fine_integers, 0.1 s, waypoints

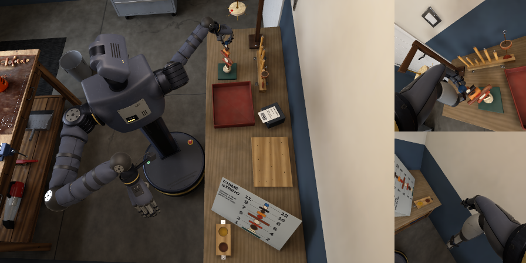R 497 -74 1363, 0 0 -100, 100 0 0, 96, tips 15 -12 123, 21 106 124, 4 106 125, -13 107 122, -28 104 102. L -227 632 1094, -1 0 -100, 1 -100 0, 15, tips 15 -30 124, 24 -60 125, 6 -60 125, -10 -41 66, -22 -39 59. Camera 783 125 2424, -39 7 -92, 43 90 -12
49651,-7399,136264,22213,22211,-13,9600,1494,-1202,12307,2112,10563,12425,395,10617,12530,-1255,10667,12163,-2815,10435,10223,-22735,63207,109442,31391,104,-127,1531,1523,-2974,12417,2422,-5968,12545,602,-6042,12524,-974,-4050,6598,-2161,-3915,5926

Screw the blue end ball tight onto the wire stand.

49689,-7427,136219,22264,22166,-10,9600,1492,-1200,12307,2112,10562,12425,393,10615,12531,-1256,10666,12164,-2815,10434,10224,-22659,63091,109386,31370,89,11,31,1723,-5377,11565,2129,-4718,12096,604,-5032,12029,-975,-4050,6309,-2064,-3916,5733
